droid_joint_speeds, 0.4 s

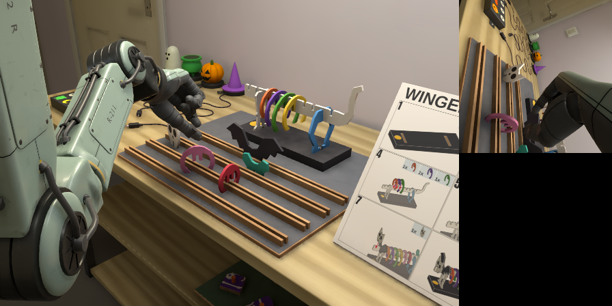R joints -63 -10 118 -25 -54 -11, 379 384 115, 59 -2 -81, 33 92 21, 12, tips 19 34 148, 20 78 150, 8 52 89, -13 48 80. Torso joints 668. Base. Camera 108 -402 464, 36 82 -44, 91 -41 -1

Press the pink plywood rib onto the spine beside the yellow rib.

[-0.03, -0.01, 0.00, -0.05, 0.00, 0.05, 0.89, 0.000, 0.000, 0.000, 0.000, 0.000, 0.000, 0.000, 0.000, 0.000, 0.000, 0.000, 0.000, 0.000, 0.000, 0.000, 0.000]
